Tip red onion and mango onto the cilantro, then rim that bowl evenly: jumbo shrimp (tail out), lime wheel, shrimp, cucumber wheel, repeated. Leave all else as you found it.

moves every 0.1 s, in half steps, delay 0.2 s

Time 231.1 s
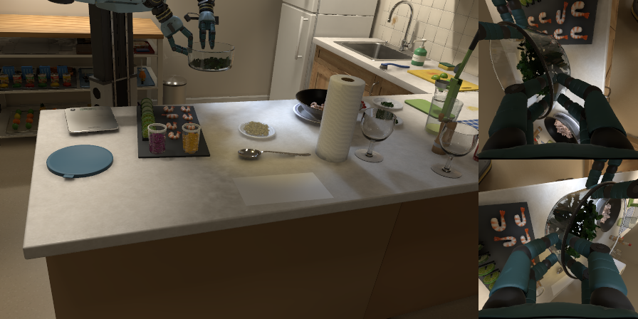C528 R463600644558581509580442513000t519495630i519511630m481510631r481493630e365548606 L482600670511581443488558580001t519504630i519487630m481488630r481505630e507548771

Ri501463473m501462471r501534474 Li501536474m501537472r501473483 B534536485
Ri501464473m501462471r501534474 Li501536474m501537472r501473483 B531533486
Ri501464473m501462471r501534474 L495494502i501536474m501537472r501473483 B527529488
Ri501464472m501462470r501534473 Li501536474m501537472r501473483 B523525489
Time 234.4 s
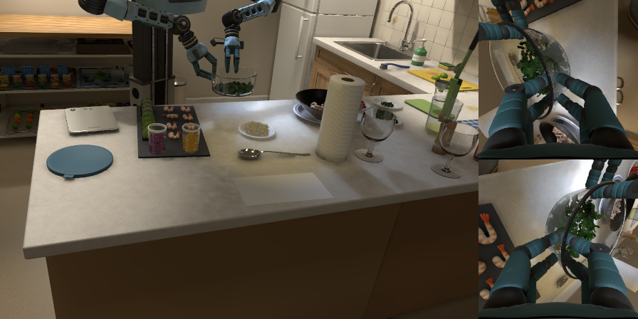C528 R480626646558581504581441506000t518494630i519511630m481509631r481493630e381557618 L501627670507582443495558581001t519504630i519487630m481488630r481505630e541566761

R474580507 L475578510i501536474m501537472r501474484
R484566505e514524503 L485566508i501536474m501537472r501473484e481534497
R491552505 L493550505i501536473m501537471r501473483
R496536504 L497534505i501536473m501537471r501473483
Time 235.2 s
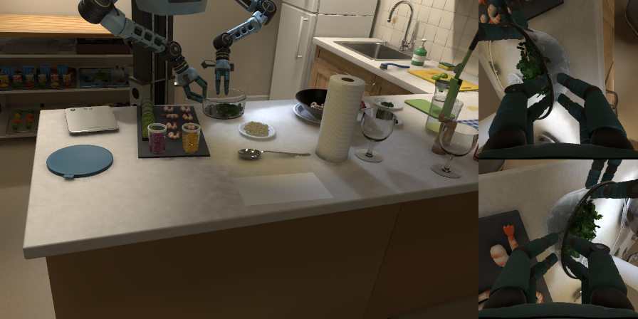C528 R474648647558581505581442506000t518494630i519511630m481509631r481493630e382564619 L494648671507582443495558582001t519504631i519487630m481488630r481505630e535577759

L498504504i501536473m501537471r501474483
R497506501i501464472m501462471r501533475 Li501536474m501537472r501474484
R497506501 Li501536474m501537472r501474484
Li501536473m501537471r501474484
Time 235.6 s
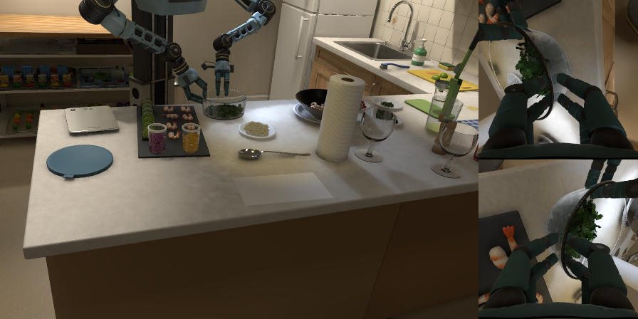C528 R474649647559581504581441507000t518494630i519511630m481510631r481494630e382564619 L495649671507581442495558581001t518504630i519487630m481488630r481505630e535577759

R496506503500500500500t500513494i501467477m501466476r501529480 L497506501499500502500t499482490i501532479m501533477r501477487
Rt500505497i500485492m500484492r500513493 Lt500492496i501515493m501515492r501490495
Rt500499500i500501500m500501500r500499500 Lt500501500i500499500m500499500r500501500
Rt500497500i500502500m500503500r500497500 L496504503t500503500i500497500m500497500r500503500
Rt500494501i500503500m500504500r500495500 Lt500505500i500496500m500497500r500505500
R496502503500500500500t500491501i500504499m500503499r500493500 Lt500511501i500495500m500495500r500509501
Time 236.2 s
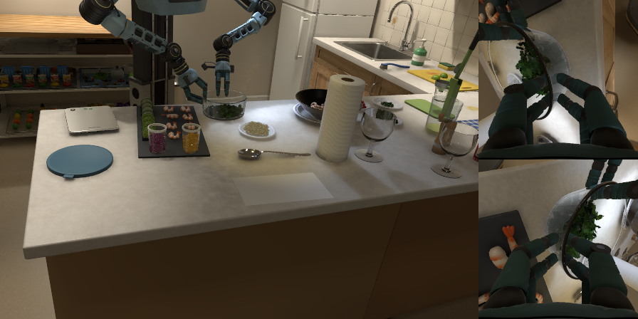C528 R474649647558581504581441507003t519494629i519514631m481512632r481493630e382564619 L495649671507581442494558581004t519504630i519484631m481485631r481505630e535577759

Rt500493501i500504500m500503499r500494501 L498500504i500495500m500495500r500509501
R499498502m500501500 Li500497500m500499500r500506501
R499496502 L501498503t500502500i500502500m500503500
R499484502i500499500 L500484504i500506500
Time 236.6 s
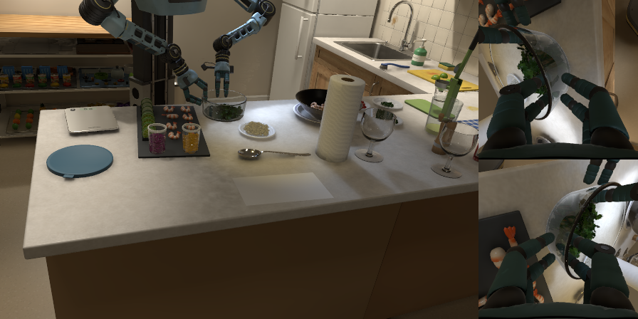C528 R474650647558581504581441506017t519485630i519519631m481516631r481486630e382565619 L494650671507581442494558581020t519515631i519479631m481481631r481514631e535577759

R495466502i500496500m500499500 L501466507
R490440502 L500440513
R486420502 L498422517i500503500e523460512
R483416503 L497416519m500501500
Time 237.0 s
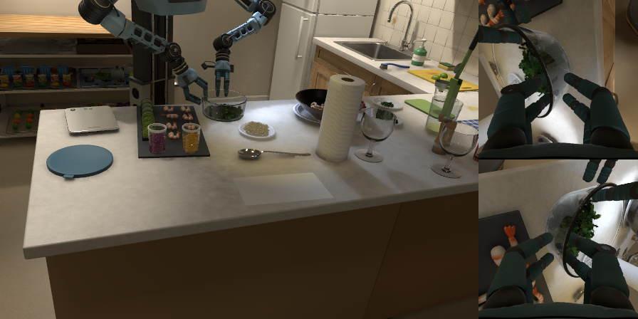C528 R474647647558581504581442506016t519485631i519517631m481516631r481485631e380562619 L494647672507581442494558581017t519516631i519482631m481484631r481515631e536576760

R485422504 L498424517
R490446502 L498448513
L499470506
hold
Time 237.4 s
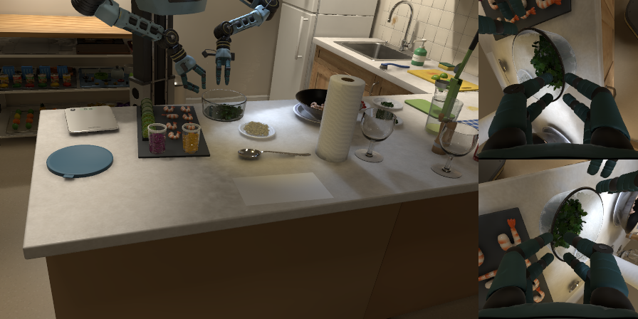C528 R471633647558581504581441507014t519485631i519515631m481516631r481485631e374555620 L494634674507581442494558581015t519516631i519485631m481484631r481515631e539569762

hold
hold
hold
R496496498503482504500t500490500i500510500m500510499r500490500 L522494504500492500500
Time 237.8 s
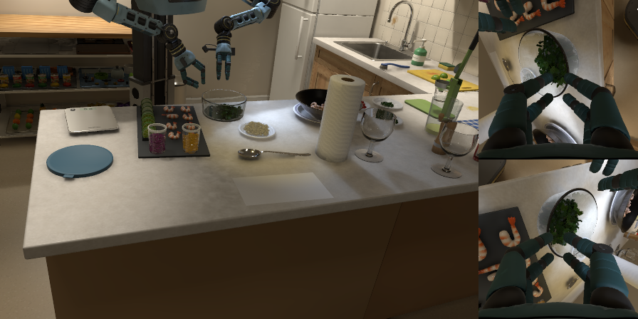C528 R471631647558581504581441507014t519485631i519515631m481516631r481485631e374555620 L494631675507581442494558581015t519516631i519485631m481484631r481515631e540569762

R495494491508464506500t500478500i500522500m500522499r500478500 L550486507500484500500
R492492476513444511500t500472500i500528500m500528500r500472500 L581478509500474500500
R491490464516432512500t500480500 L598474513500468500500
R488488452517420515500 L613472520500462500500e514468545
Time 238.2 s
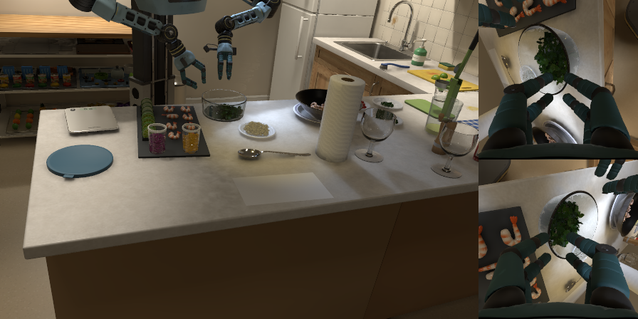C528 R470631646555582513581443515042t519470631i519528631m481528631r481472631e374552619 L499630675510581443490558581015t519516631i519485631m481484631r481515631e541567765

R484488443520408519500 L627470527500458500500e514464554
R481488435520400523500 L637474539500454500500e510466561
R477490429516394526500 L645482550501452498500e506470565
R477490426513392529500 L643490562499450497500e500474567
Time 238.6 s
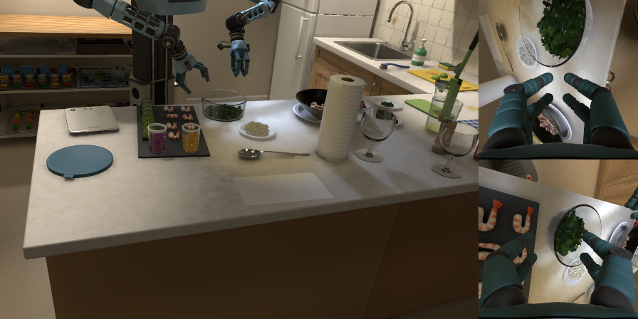C528 R467630638534585541573449546072t519455631i519544631m481544631r481456631e381552617 L518625678521581446473558577015t519516631i519485631m481484631r481515631e543562774

R474494422507392530500 L639496571499452497500
R472496421500392531500e645506500 L634498580499452497500
R468498420493392532500e638502510 L630498589500452500500
R467500419487390531500e621498517 L622498596500452500500
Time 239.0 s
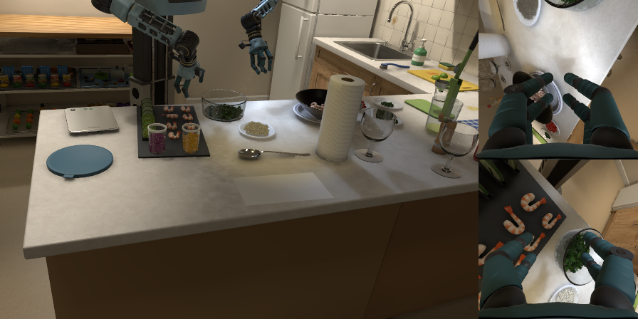C528 R462629625490583555541453578073t519455631i519544631m481545631r481456631e402554614 L543624688536581454453558566015t519516631i519485631m481484631r481515631e542558786

R463502417480390530500e598498519 L615498602500452500500
R463504417477390529500e572492518 L598498595501458498500
R461504416472392524500e542484510 L574498579501466498500
R459506415471392519500 L548500555501478498500
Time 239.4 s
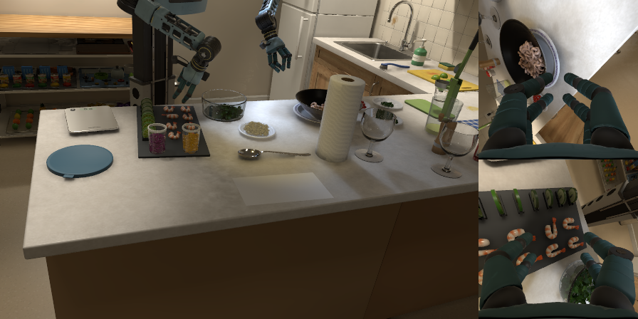C528 R456630610449580530493461592073t519455631i519545631m481545631r481455631e419553617 L564624704547581465436558551015t519516631i519485631m481484631r481515631e540554797

R459506415468390515500 L523498529
R457508416468390511500 L507498512501494498500
R456510418468390506500
R455512420469392500500e402490482
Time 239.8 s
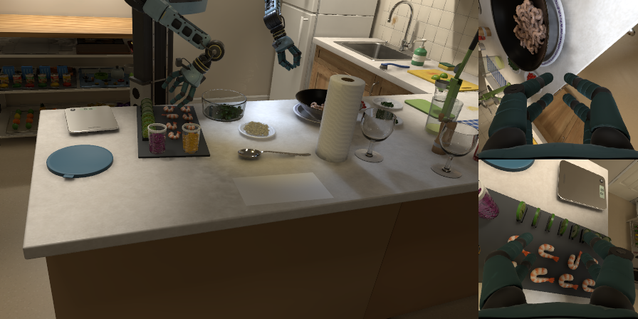C528 R450630595437575480443472577073t519455631i519545631m481545631r481455631e418549616 L573624714551581472431558542015t519516631i519485631m481484631r481515631e538553801

R457514421467392495500e372506488 L496500500500500500500
R457514425468392488500e344514499
R459514426470390483500e329516516 L497498501
R460516431472390480500e322512535
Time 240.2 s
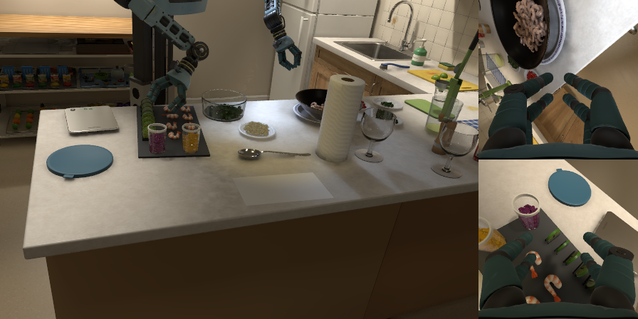C528 R443632580463567435408482534073t519455631i519545631m481545631r481455631e399549613 L573624714551581472430558542015t519516631i519485631m481484631r481515631e538553801

R464516438476390477500e336506548
R469516451478398476500e367502552
R475516470486414479500
R480516486492436485500
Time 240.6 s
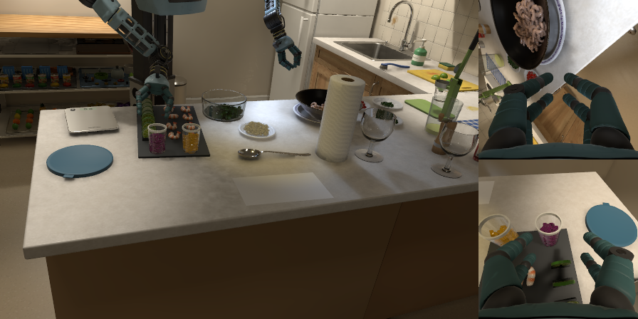C528 R439635567517557419403494476073t519455631i519545631m481545631r481455631e372550620 L572624714551581472430558542015t519516631i519485631m481484631r481515631e538553801

R488512496497460492500
R495508502500478496500
R498502504
hold
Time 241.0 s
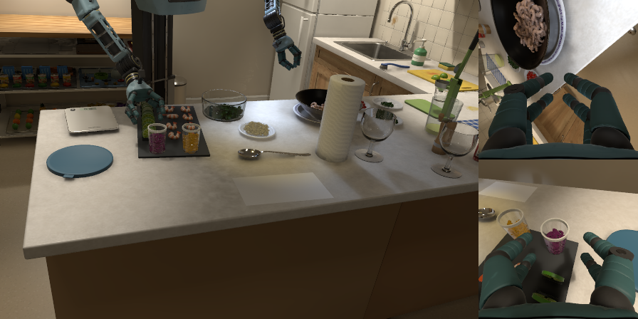C528 R436637564548550428417499444073t519455631i519545631m481545631r481455631e366550623 L572624713551581472430558542015t519516631i519485631m481484631r481515631e538553801

hold
hold
hold
hold
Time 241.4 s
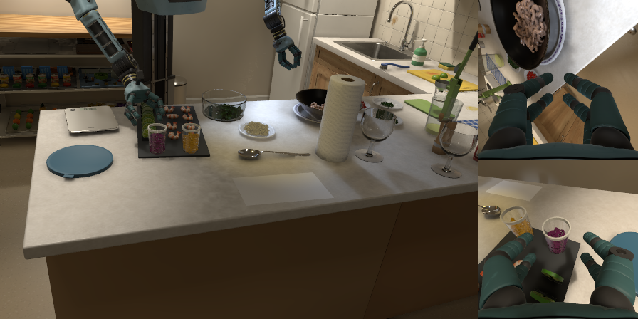C528 R436637564550550430419500442073t519455631i519545631m481545631r481455631e365550623 L572624713551581472430558542015t519516631i519485631m481484631r481515631e538553801

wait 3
R512508490498500499500
R523520476
R535530461
R538534454 L500500500
R537532456
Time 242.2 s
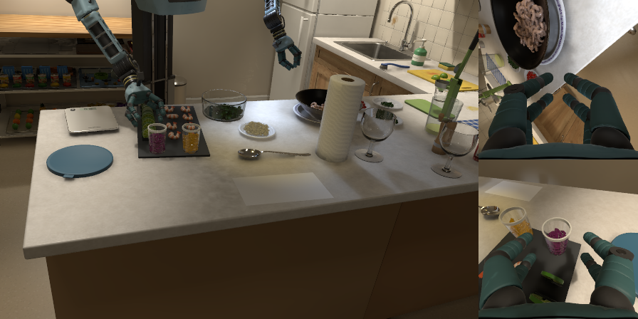C528 R439639562551550429419500442073t519455631i519545631m481545631r481455631e370552621 L572624714552581472430558542015t519516631i519485631m481484631r481515631e538553801

R529526463
R518516478500500500500
R507506490
hold
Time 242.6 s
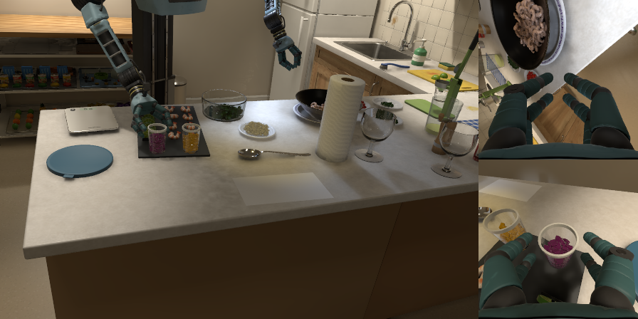C528 R445645554551550430419500442073t519455631i519545631m481545631r481455631e379556618 L573624713551581472430558542015t519516631i519485631m481484631r481515631e538553801

hold
hold
hold
Rt500512500i500488500m500488500r500512500
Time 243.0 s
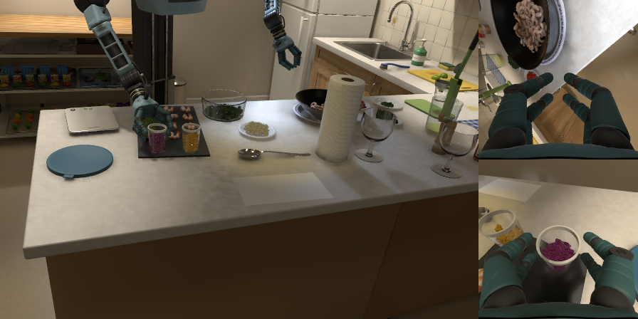C528 R445645553551550430419500442073t519455631i519545631m481545631r481455631e379557618 L572624713551581472430558542015t519516631i519485631m481484631r481515631e538553801

hold
Rt500512500i500488500m500489500r500512500
Rt500511500i500488500m500488500r500512500
Rt500501500i500497500m500498500r500502500
Rt500504499i500492499m500493499r500506499
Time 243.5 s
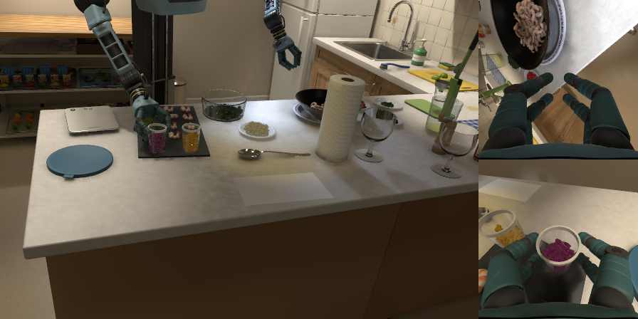C528 R445645553551550430419500442052t519467631i519535631m481534631r481467631e379557618 L572624713551581472430558542015t519516631i519485631m481484631r481515631e538553801

Rt500506498i500487497m500489497r500510498
Ri500488498m500489498
R499494502m500490498
R498486504
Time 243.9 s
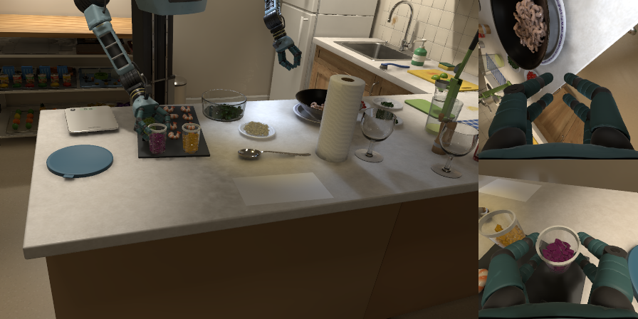C528 R445645553551550430419500442050t519467631i519533631m481533631r481468631e379557618 L572624713551581472430558542015t519516631i519485631m481484631r481515631e538553801

R499474502
R498458504
R499440502
R498422504
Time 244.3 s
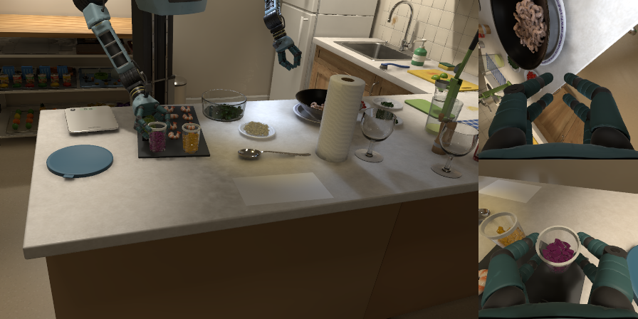C528 R445642553551550430419500442049t519467630i519533631m481533631r481468631e377555618 L572624713551581472430558542015t519516631i519485631m481484631r481515631e538553801

R499418502
R501428503
R501450503
R501472503
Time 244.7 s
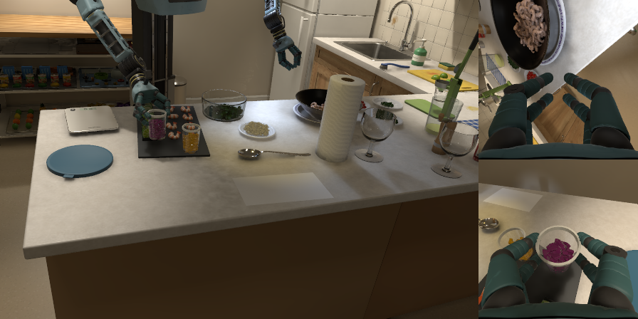C528 R445630553550550430419500442049t519467630i519533631m481533631r481468631e370549621 L572624713551581472430558542015t519516631i519485631m481484631r481515631e538553801

hold
hold
hold
hold
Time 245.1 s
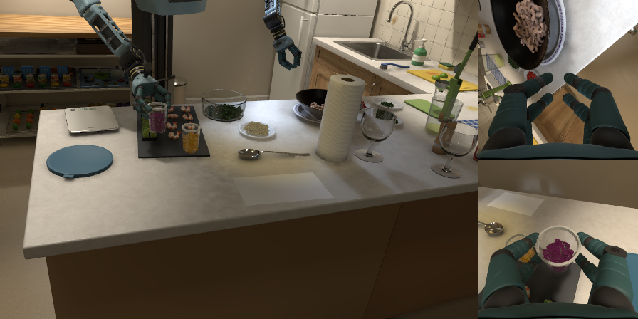C528 R445627553551550430419500442049t519467630i519533631m481533631r481468631e368548621 L572624713551581472430558542015t519516631i519485631m481484631r481515631e538553801

B499501500
B492505502
B480513505
B470520507
B468522507
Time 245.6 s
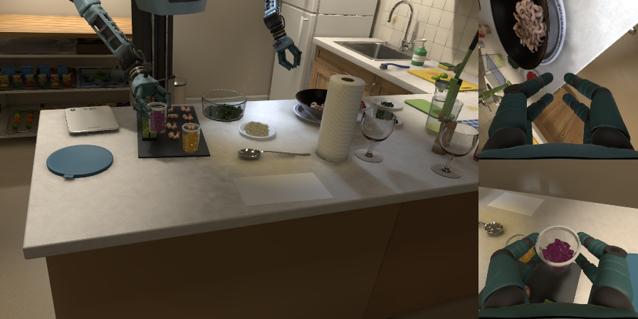C528 R446628554551550430419500441049t519467630i519533631m481533631r481468631e367548625 L572624715551581473430558542015t519516631i519485631m481484631r481515631e537553805

B475517506
hold
hold
hold
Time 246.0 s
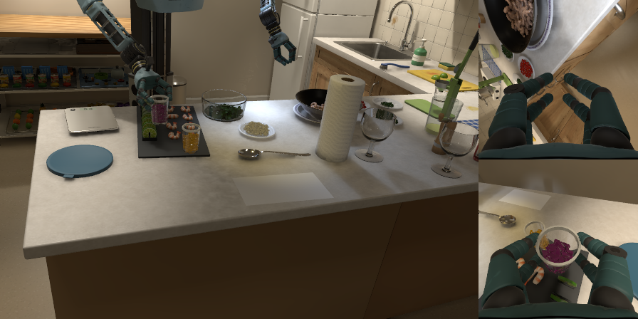C528 R444625572552549430420500440049t519467630i519533631m481533631r481468631e366548636 L568623735552581473430559540015t519516631i519485631m481484631r481515631e532553819

hold
hold
hold
hold
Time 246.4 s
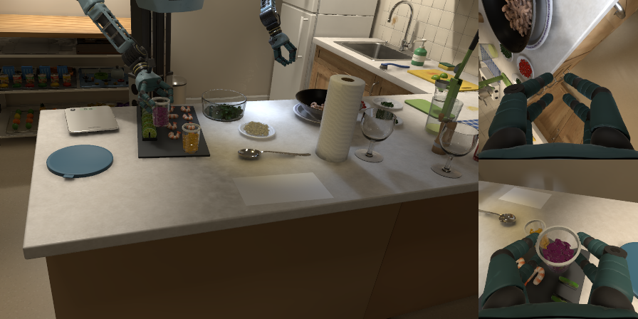C528 R446628567552550431420500440049t519467630i519533631m481533631r481468631e366548635 L569624729552581474429558541015t519516631i519485631m481484631r481515631e533553818

hold
hold
hold
hold
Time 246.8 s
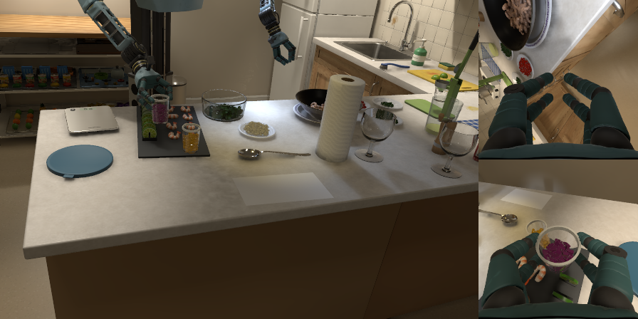C528 R445626570552549431420500440049t519467630i519533631m481533631r481468631e366548635 L568623732552581473430559540015t519516631i519485631m481484631r481515631e533553818

hold
hold
R517482520
R539474535
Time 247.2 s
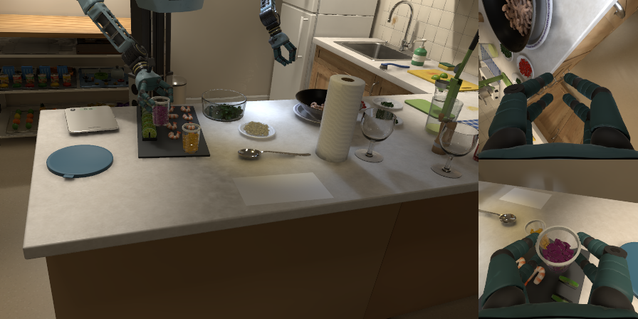C528 R445627569552550431420500440049t519467630i519533631m481533631r481468631e366548635 L569624731552581474430558540015t519516631i519485631m481484631r481515631e533553818

R563468562
R576470589
R584472611
R583476621500500500500
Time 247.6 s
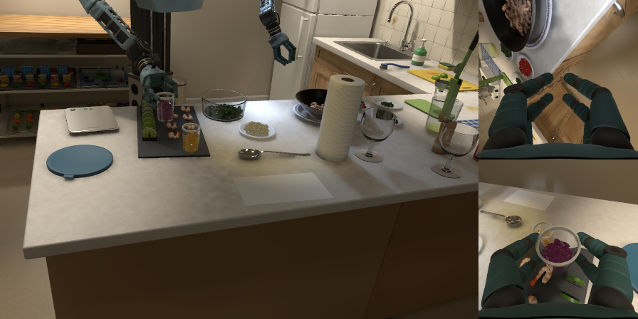C528 R452623575552550431420500440049t519467630i519533631m481533631r481468631e367548635 L569624731552581474430558540015t519516631i519485631m481484631r481515631e533553818

R580482627
R578486626e570510477
R578488626500500500500e586510476
R576488627
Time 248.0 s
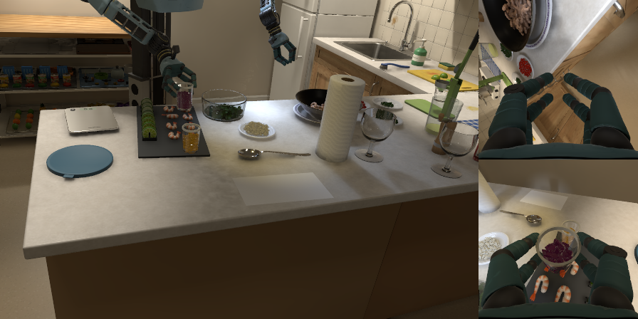C528 R466620595552550430420500440049t519467630i519533631m481533631r481468631e375549632 L569624732552581473430558540015t519516631i519485631m481484631r481515631e533553818

R574492630
R571492631
R569492630500500500500
R568494632
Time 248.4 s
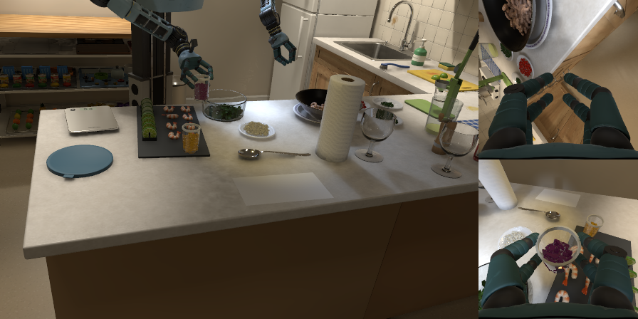C528 R479618616551550430420500441049t519467630i519533631m481533631r481468631e392552629 L569624731552581474430558540015t519516631i519485631m481484631r481515631e533553818

R567494631
R566496633
R563498634
R560498635
